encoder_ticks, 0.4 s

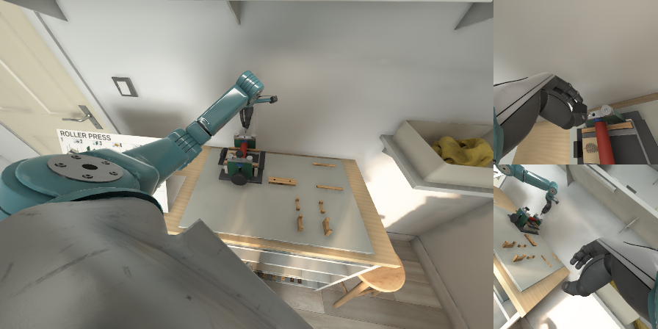R joints 24 77 -24 107 -55 42 126, 451 -295 1164, 27 38 -88, 51 72 47, 40, tips 15 19 125, 24 74 126, 6 74 125. L joints 48 38 -21 82 12 -99 59, 555 461 1102, 0 -1 -100, -55 -84 1, 22, tips 15 -28 124, 24 -65 126, 6 -66 125. Torso joints 447. Base. Head 41 47. Camera 90 52 1504, 52 45 -73, 66 -76 0
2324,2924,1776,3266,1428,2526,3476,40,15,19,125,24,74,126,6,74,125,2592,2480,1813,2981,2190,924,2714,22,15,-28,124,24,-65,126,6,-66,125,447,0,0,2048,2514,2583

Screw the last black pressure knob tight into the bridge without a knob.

2324,2924,1776,3266,1428,2526,3476,40,15,19,125,24,74,126,6,74,125,2568,2484,1800,2963,2187,963,2738,8,17,-46,118,22,-54,123,6,-58,122,447,0,0,2048,2512,2583
